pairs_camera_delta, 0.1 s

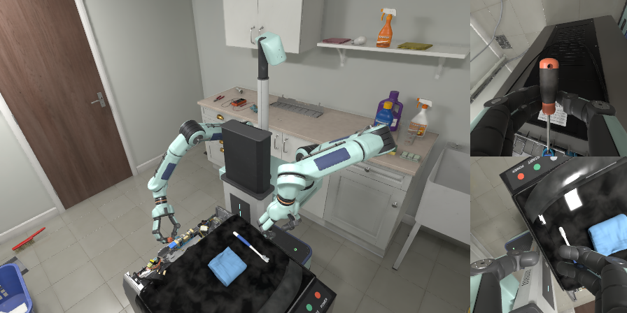R 160 283 988, -5 78 62, -96 14 -26, 31, tips 0 -28 159, 15 26 160, -15 25 160. L -338 415 1329, 24 95 -19, 79 -8 61, 23, tips 0 23 176, 15 -22 177, -15 -22 177. Camera 1869, -6 -84 -54

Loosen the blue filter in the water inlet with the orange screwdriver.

R: position x=+0 y=+0 z=+0 grip=-1 thumb thumb_x=+0 thumb_y=+0 thumb_z=+0 index index_x=+0 index_y=+0 index_z=+0 middle middle_x=+0 middle_y=+0 middle_z=+0 | L: position x=+2 y=+0 z=-2 grip=-15 thumb thumb_x=+0 thumb_y=-15 thumb_z=-5 index index_x=+0 index_y=+14 index_z=-6 middle middle_x=+0 middle_y=+11 middle_z=-4
